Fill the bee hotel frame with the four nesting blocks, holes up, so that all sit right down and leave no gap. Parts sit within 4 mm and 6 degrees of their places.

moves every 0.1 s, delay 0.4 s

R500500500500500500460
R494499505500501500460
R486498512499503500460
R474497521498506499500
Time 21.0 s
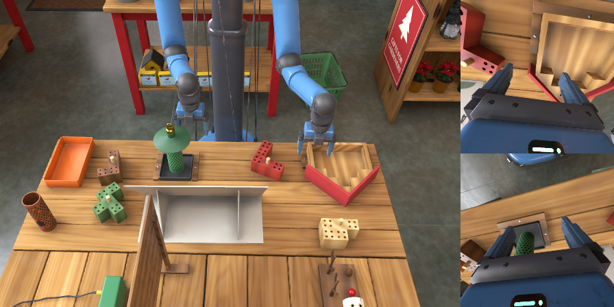C549 R466772513500600500600500492094e446737587 L577772488500600500600500492094e557731563

R463496530496509499500
R457495534496510500460
R457495533497510501466
R457496522499511501500
R455498508500512501500
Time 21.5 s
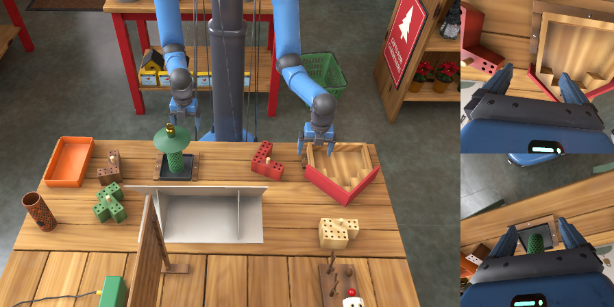C549 R455771522501600497599498483068e442739598 L577773487500600500600500492094e557731563

R451499492500515501500
R446499479500518501500
R446500469502520500500
R448502463504522499500
R454504458504524499500
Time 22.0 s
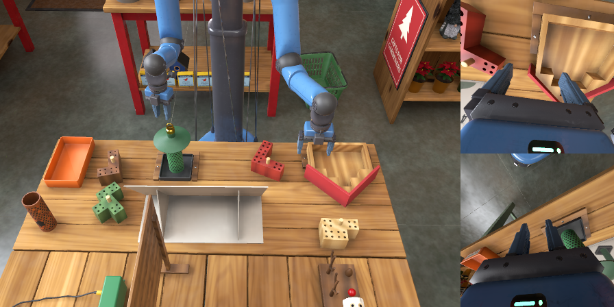C549 R433769531500600493594498465034e440739609 L577772488500600500600500492094e557731563

R461505452503526499500
R466506449502526500500
R469506450501525500500
R473505455500523501500
R478504462499519501500
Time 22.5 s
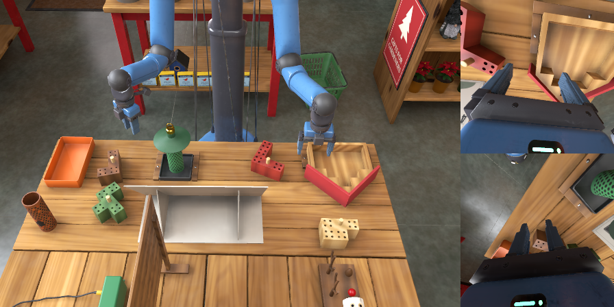C549 R406771512500600499571499430034e432737588 L577772488500600500600500492094e557731563

R484503471499514501500
R489501480499510500500 L500499501
R493500488499506500500
hold
hold
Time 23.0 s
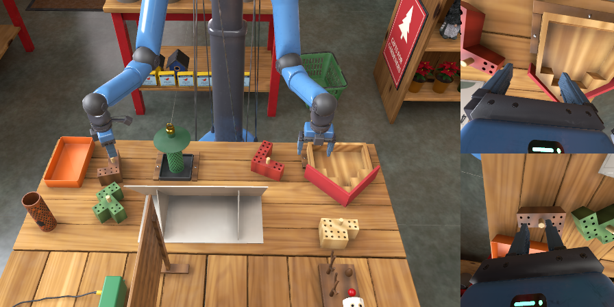C549 R392774488500600501537500407034e422725563 L577772487500600500600500492094e557731563

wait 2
B500501499
B502508494
B506521486
B510535476
B514545469
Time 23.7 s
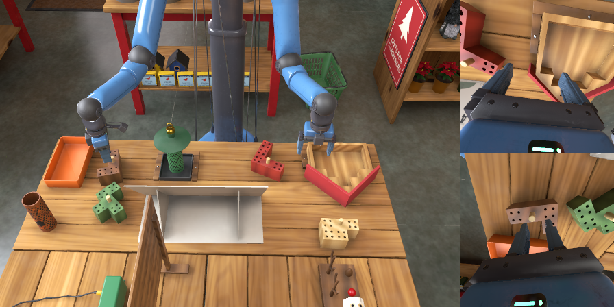C549 R390775484500600500530500405034e419721558 L577772488500600500600500492094e557731563

B516552464
B517556461
B517556461
B516551464
B514543469
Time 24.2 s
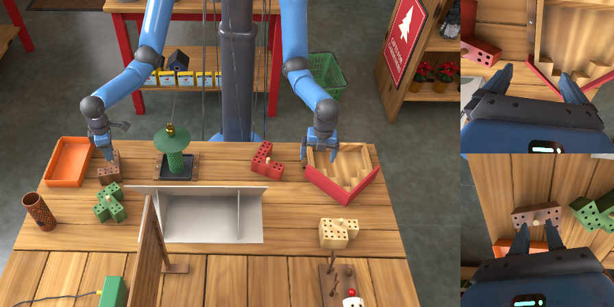C549 R393775487501600500524499403034e428721558 L580772478500600500599499485094e566731554

B510532476
B506520485
hold
hold
hold
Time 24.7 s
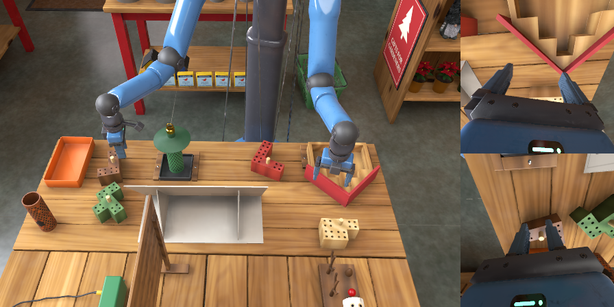C549 R403775489500600500510500401034e447721556 L587773455500600500596500472094e583731533

hold
hold
hold
R494492498500503500500 L503497490500506500460
R485484497500507500500 L503491480500512500460
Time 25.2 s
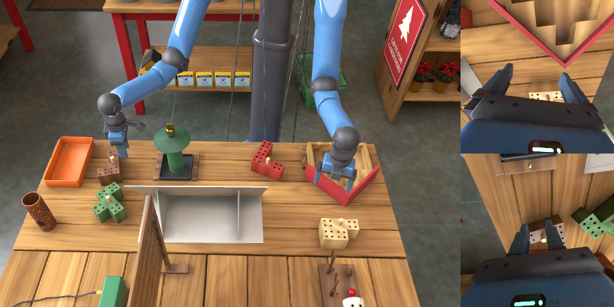C549 R404775490500600500508500400034e450721556 L587772451500600500595500469094e585731529

R478482496500510500500 L504486469500519500460
R476486496500510500500 L505483461500525500460
R480498496500508500500 L505485460500525500460
R488511497500505500500 L506491464500524500470
R495515499 L505496474499525500500
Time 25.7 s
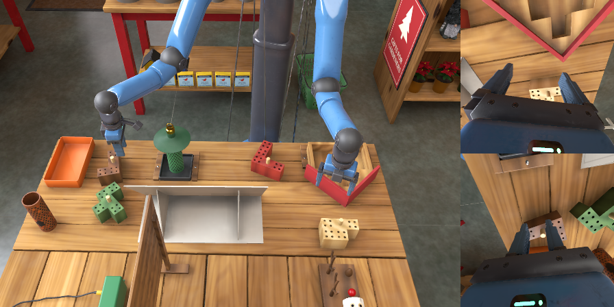C549 R401771489500600500503500400034e448719554 L588771446500600500592500461093e586729525

R499511500 L503499483499526500500
R500506501 L501500489499528500500
L501501492499529500500
L501504493500529500500
L500507494500527500500
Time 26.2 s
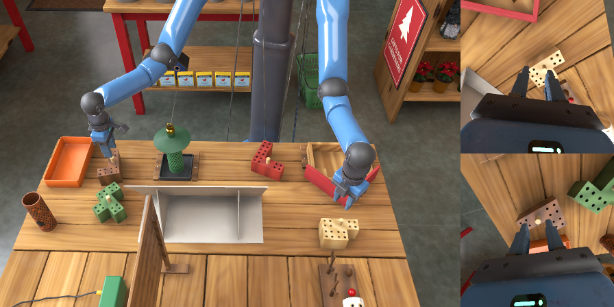C549 R392772487500600500490500400034e442713550 L591765427500600500564500423034e587716507

L500511494500522500500
L500515496500517500500
L501515498499510500500
L501513500499504500500
L500507501
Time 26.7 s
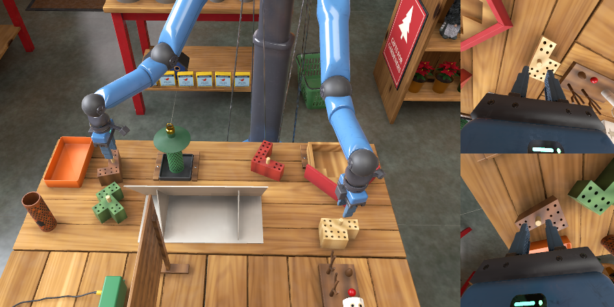C549 R392774488500600500490500400034e442713550 L592767422500600500516500401034e588712502

hold
hold
hold
hold
hold
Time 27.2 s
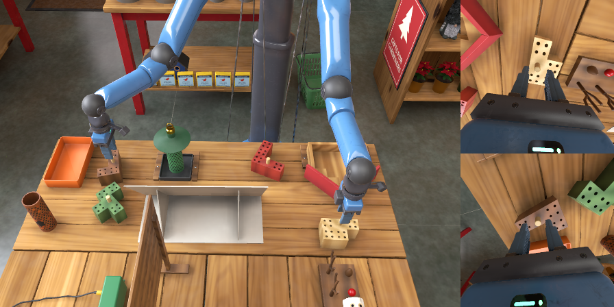C549 R392774488500600500490500400034e442713550 L592774421500600500499500400034e588711501

R499499501
L499499500
hold
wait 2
R500507499 L501508500
R501516499 L501516499
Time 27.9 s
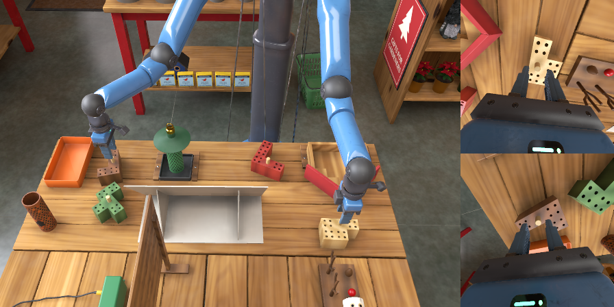C549 R392774488500600500490500400034e442713550 L591774421500600500499500400034e588711501

R501519499 L500520499
R500518500 L500519500
R500514500 L500514501
R500509501 L500508500
hold
hold
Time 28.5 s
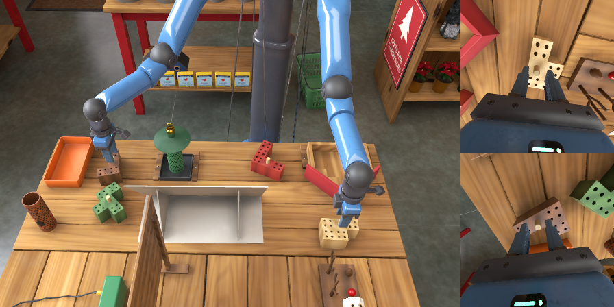C549 R392779487500600500490500400034e442713550 L592779421500600500499500400034e588710500

hold
R500500500500501500466 L500500500500500500466
hold
hold
hold
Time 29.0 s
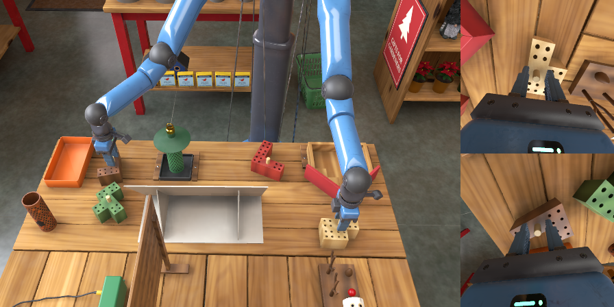C549 R392784487500600500490500400034e441712549 L592784421500600500499500400034e588709499

hold
hold
hold
hold
hold
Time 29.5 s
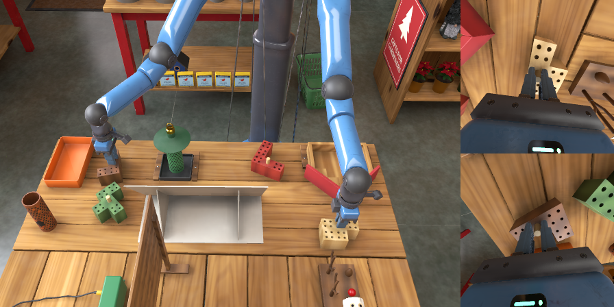C549 R392784487500600500490500401013e441712549 L591784421500600500499500400013e588708499

hold
R501488501500499500500 L500486501500499500500
R502476504500498500500 L499473501500496500500
R507472515500493500500 L497470502500487500500
R513474529500486500500 L495474504500479500500
R520479543500480500500 L494480504500473500500
R525484552500475500500 L493485504500470500500
R529489557500472500500 L492488505500469500500
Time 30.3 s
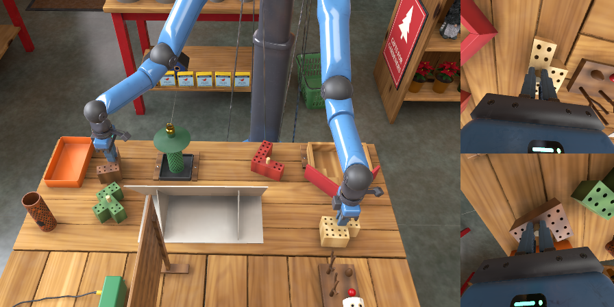C549 R393777488500600500492500400013e444716553 L591777421500600500505500400013e587711501

R531491557500471501500 L491490504500468500500
R534495555499470503500 L490490505500468500500
R538499552497470505500 L487489507500468500500
R544502547498470504500 L481487510500470500500
R550505542501469502500 L475485513500472500500
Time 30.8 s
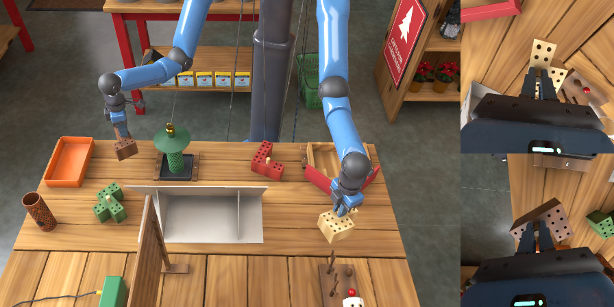C549 R403768511499600499530499405013e455730570 L588769422500600500550500414013e586712503

R555507529502470500500 L470485516500472500500
R559508514503472499500 L467485516500471500500
R562508500503473498500 L470488514500473501500
R563508490503474497500 L476490510500478501500
R563508485502476498500 L483493508500484500500
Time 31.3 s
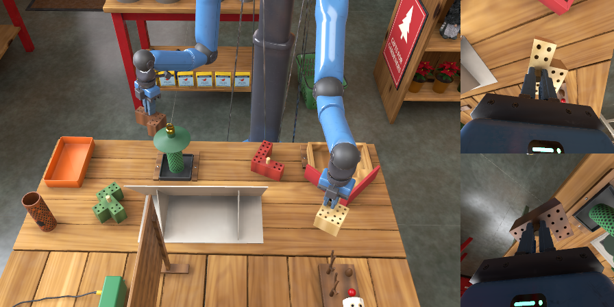C549 R428768540495600495580501440013e482739601 L577762428501600500592500461013e580716507

R561507485502477498500 L489495505500490500500
R553506488502479498500 L494497503500495500500
R544504489501483499500
R532503492500488499500
R522502494500492499500
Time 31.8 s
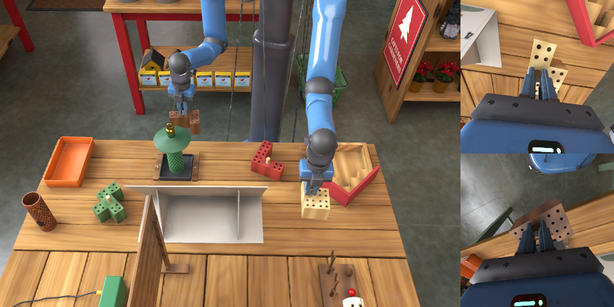C549 R462773537498600498599501484013e484739611 L563756434500600500600500501013e575719510

R512501497500495499500
hold
hold
R500500500
hold
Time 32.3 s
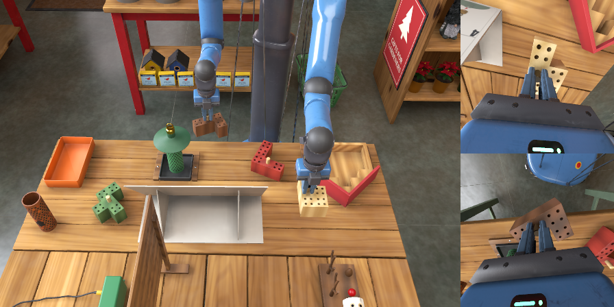C549 R480774533499600500600501509013e482739610 L562756434500600500600500504013e575719510

B500498505
B499495516
B499491528
B499488540
B498485550
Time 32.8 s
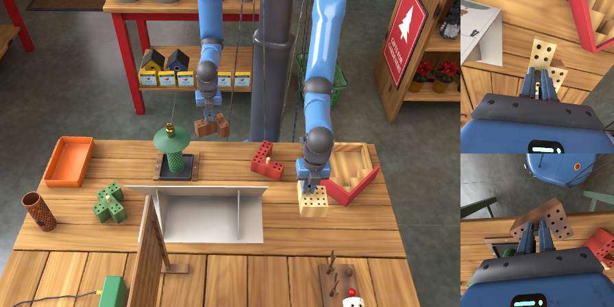C549 R481775533500600500599500510013e482739610 L562756434500600500600500504013e575719510

B498482559
B498480566
B498479572
B498478575
B498477576
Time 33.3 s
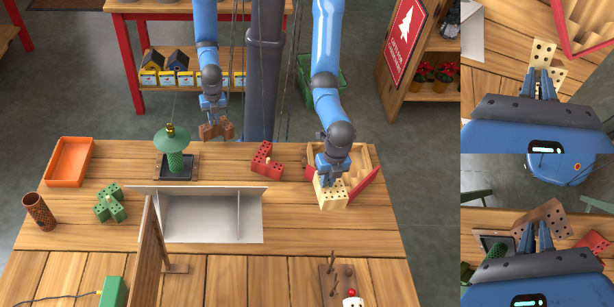C549 R486775528500600500597500524013e477739605 L581756442500600501598500518013e581719517

B498478575
B499479572
B499480566
B498482559
B498485550
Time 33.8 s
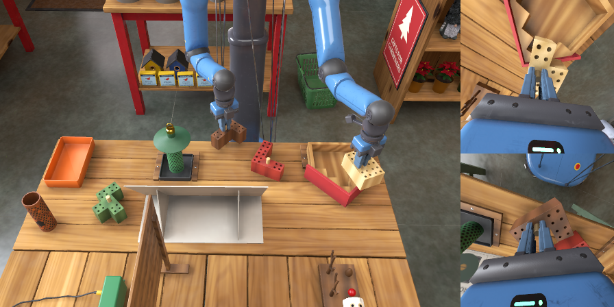C549 R497775520500600500586500550013e467739592 L612756463500600500590500544013e591719536

B499488540
B499492529
B499496517
hold
hold
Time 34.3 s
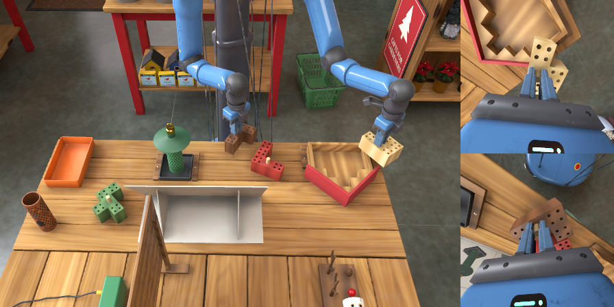C549 R508775516500600500572500569013e462739577 L633756488500600500577500564013e597719556

hold
hold
hold
R504489503497495498500
R511479505495489496500
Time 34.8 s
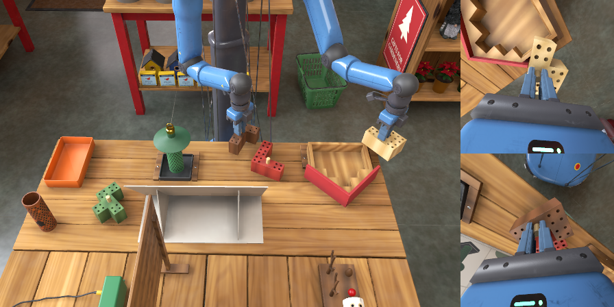C549 R510775516500600500570500571013e462739575 L636756492500600500575500567013e597719558

R518476504494488495500
R526479500494490495500
R539483493496492495500
R551487486497493496500
R557489483498494497500
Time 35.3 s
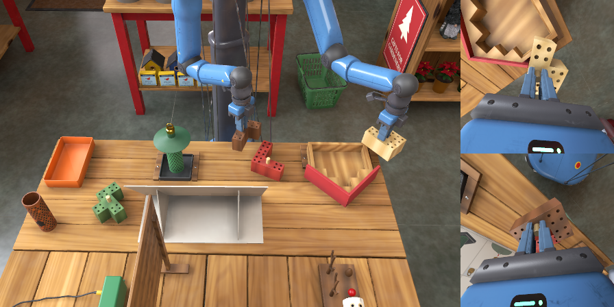C549 R513769517504600495562501578013e461739575 L636756491500600500575500567013e597719558

R560490482500495498500
R560491482501495500500
R559492482502495501500
R558494481503494504500
R556496480504494506500
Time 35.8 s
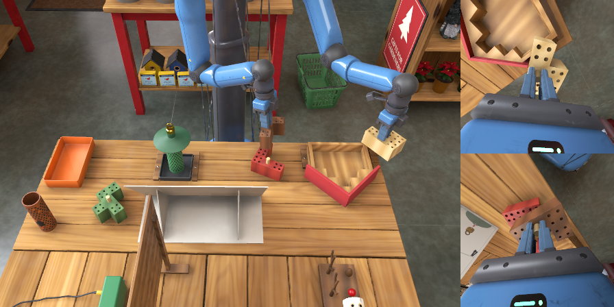C549 R538762511512599490551503586013e473739564 L636756491500600500575500567013e597719558

R554500480505494507500
R549505481505494506500
R537512486502496503500
R524517491500497501500
R510516495
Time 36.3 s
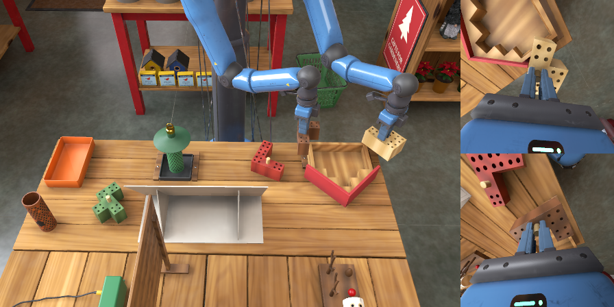C549 R571759501504600496541501591013e502730545 L636756492500600500575500567013e597719558

R502512498
R498508500
R498504500
hold
hold
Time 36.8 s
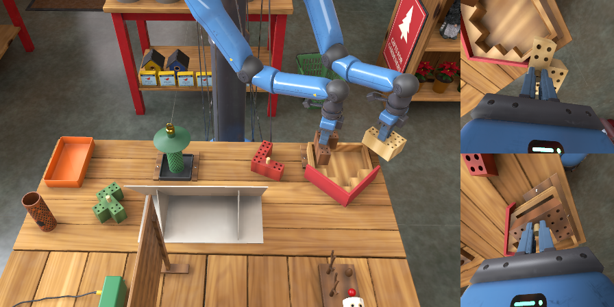C549 R586766495499600500535501594013e518717537 L636756491500600500575500567013e597719558

hold
hold
hold
hold
hold
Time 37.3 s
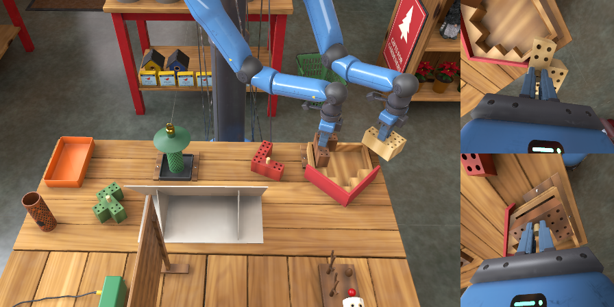C549 R586768495499600500535501594013e518718537 L636756491500600500575500567013e597719558

hold
hold
R500499501
R501499501
hold
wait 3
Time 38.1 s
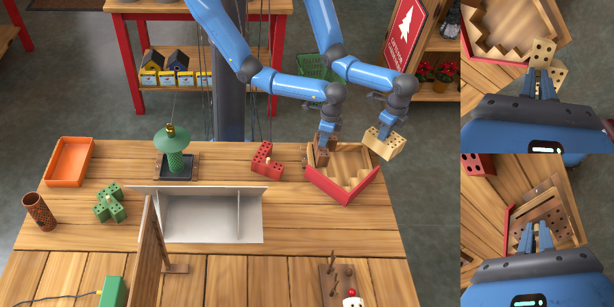C549 R586768495499600500535501594013e518718537 L636756491500600500575500567013e597719558

R498500501501500499500
R498502501
R498503500
R499504500
R500505501
R500504501
hold
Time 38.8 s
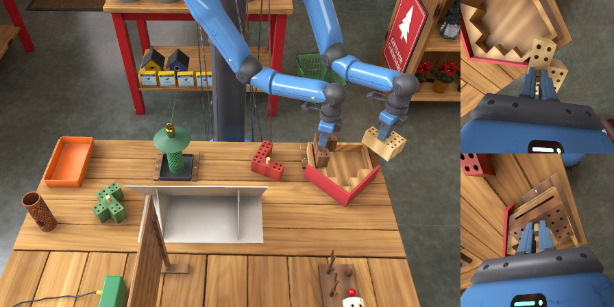C549 R585769496500600500535500594013e517718537 L636756492500600500575500567013e597719558

hold
hold
R499507501
R499516501
R498520501
R499517501
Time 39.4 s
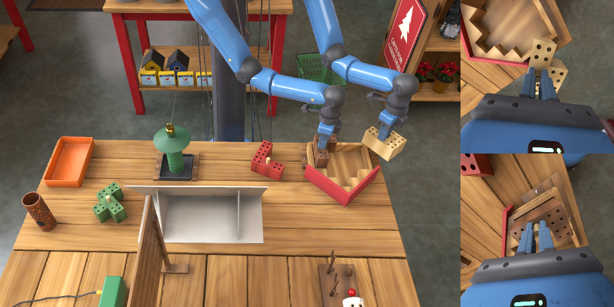C549 R585771496500600500535500594013e517718537 L636756491500600500575500567013e597719558

R499511501
R499506501
R499502501
R499501501500500500511
hold
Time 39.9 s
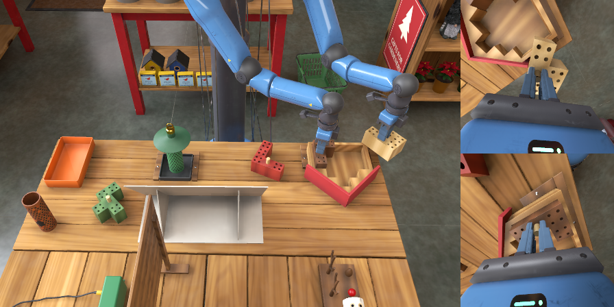C549 R585780496500600500535500594013e517719538 L636756491500600500575500567013e597719558

hold
hold
hold
hold
R500488500
